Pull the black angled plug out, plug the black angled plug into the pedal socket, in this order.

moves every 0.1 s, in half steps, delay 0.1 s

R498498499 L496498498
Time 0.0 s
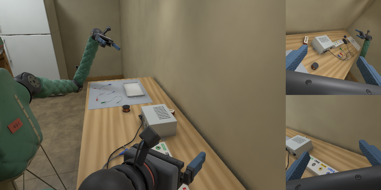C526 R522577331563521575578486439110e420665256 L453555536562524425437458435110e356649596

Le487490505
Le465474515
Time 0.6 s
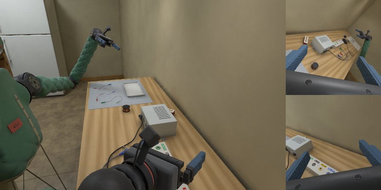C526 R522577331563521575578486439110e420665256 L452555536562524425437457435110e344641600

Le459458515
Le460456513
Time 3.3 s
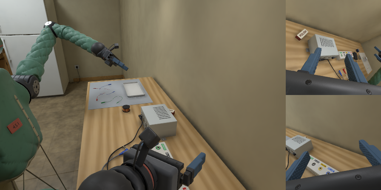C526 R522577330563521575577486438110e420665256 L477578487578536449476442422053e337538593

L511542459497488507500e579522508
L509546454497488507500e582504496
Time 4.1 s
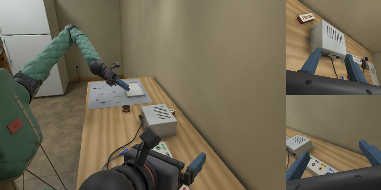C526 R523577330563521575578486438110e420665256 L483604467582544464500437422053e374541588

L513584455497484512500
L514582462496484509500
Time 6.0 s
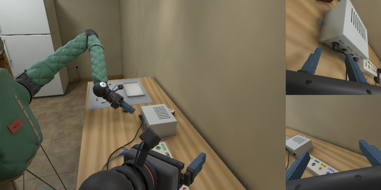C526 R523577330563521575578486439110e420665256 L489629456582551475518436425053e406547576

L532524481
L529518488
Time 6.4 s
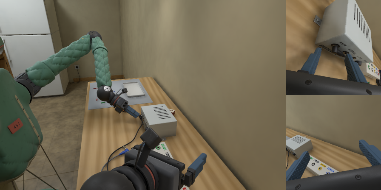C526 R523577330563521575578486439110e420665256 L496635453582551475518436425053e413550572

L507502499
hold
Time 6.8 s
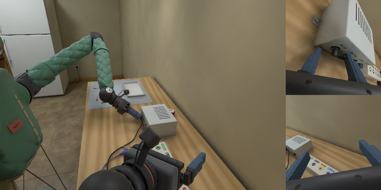C526 R523577330563521575578486439110e420665256 L498636452582551475518436425053e414550572

L499498502500500500460
L497498501500500500460
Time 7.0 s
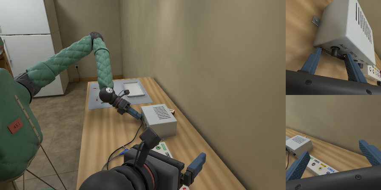C526 R523577330563521575578486438110e420665256 L498636452582551475518436425053e414550572

L497498503500500500460
L499500506500498500473
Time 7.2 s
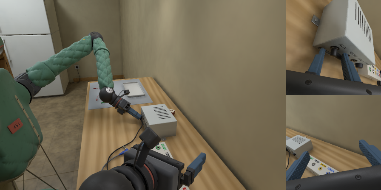C526 R522577330563521575578486438110e420665256 L497635451582551475517436425017e414550572

hold
hold
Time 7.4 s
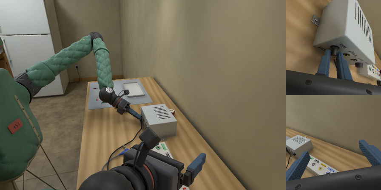C526 R522577330563521575578486439110e420665256 L497635452582551475518436426013e414551572

hold
hold
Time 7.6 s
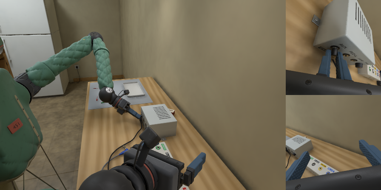C526 R523577330563521575578486439110e420665256 L497635452582551475518436426013e414551572

hold
L493498501
L483498499500500500500e505496493
L471498496
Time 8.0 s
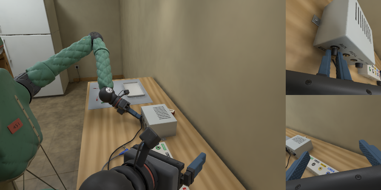C526 R523577330563521575578486439110e420665256 L497635452582551475518436426013e414550572

L461498494
L457498493
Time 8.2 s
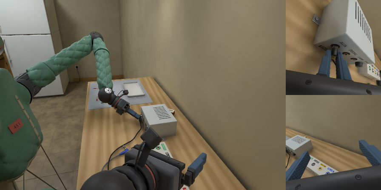C526 R523577330563521575578486438110e420665256 L495635452583550475517435426012e414550572

L457498493
L471498496
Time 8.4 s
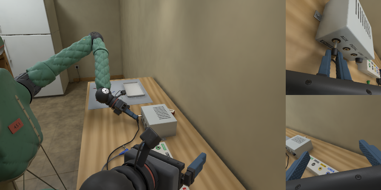C526 R522577330563521575578486439110e420665256 L491635451582551475518435426012e413550572

L482500497
L491500492
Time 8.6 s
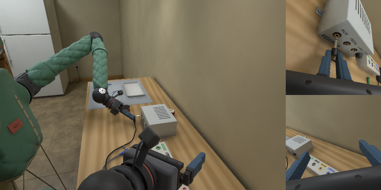C526 R522577330563521575578486439110e420665256 L488635450582551475518435426012e413550572

L494498484
L498498475
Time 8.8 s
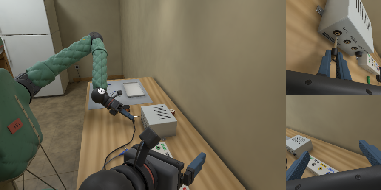C526 R523577330563521575578486439110e420665256 L488636449582551475518435426012e415550571

L503498467e539494465
L511498465e541492461
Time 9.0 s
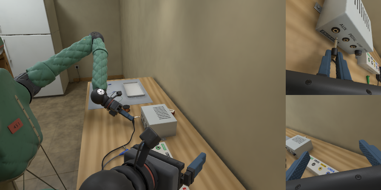C526 R523577330563521575578486438110e420665256 L488636446582551475518436426012e418549567

L512498468e537496464
L511498479e526498474
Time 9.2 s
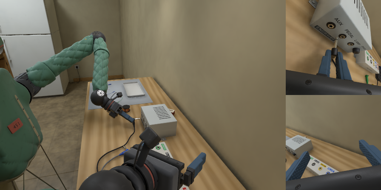C526 R523577330563521575578486438110e420665256 L489636442582551475518436426012e422548564

L508496486
hold
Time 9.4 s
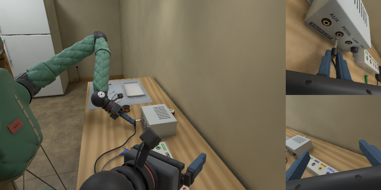C526 R523577330563521575578486439110e420665256 L491636440582551475518436426012e423548562

hold
hold
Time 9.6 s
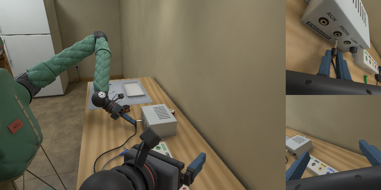C526 R523577330563521575578486439110e420665256 L491635439582551475518435426012e423548562

hold
hold
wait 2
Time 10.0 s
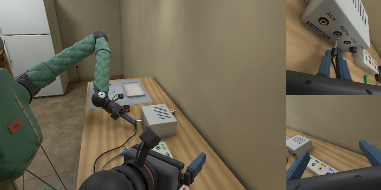C526 R523577330563521575578486438110e420665256 L491635439582551475518435426012e424548562

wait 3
L502498501
L506500501
L510500502
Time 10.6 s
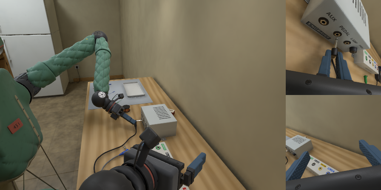C526 R523577330563521575578486439110e420665256 L491635439582551475518435426012e424548562

L511498505
L515496506
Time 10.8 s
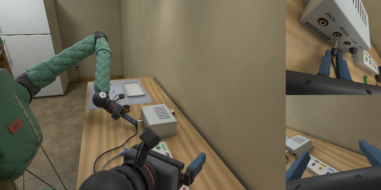C526 R523577330563521575578486439110e420665256 L493636439582551475518435426012e424548562

L517496507
L521498507
